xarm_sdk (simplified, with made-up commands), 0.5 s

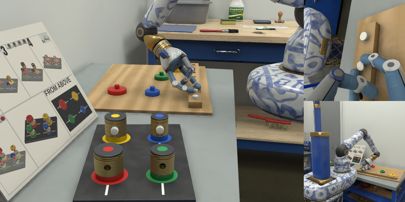R 388 14 55, -71 41 -58, 50 -30 -81, 31, tips 0 29 102, 18 11 147, -18 10 147. Base. Camera 314 1125 399, 18 -92 -34, -98 -19 0
arm.set_servo_cartesian([387.5, 14.2, 55.4, -125.5, 0.5, 59.7])
arm.set_gripper_position(185)
arm.move_thumb(0.0, 28.7, 101.9)
arm.move_index(18.4, 10.6, 146.6)
arm.move_middle(-17.7, 10.0, 146.9)
base.move(0.0, 0.0, 0.0)

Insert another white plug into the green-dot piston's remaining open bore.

arm.set_servo_cartesian([387.6, 14.3, 49.8, -125.8, 0.2, 59.7])
arm.move_middle(-17.8, 10.0, 146.8)
base.move(0.0, 0.1, 0.0)
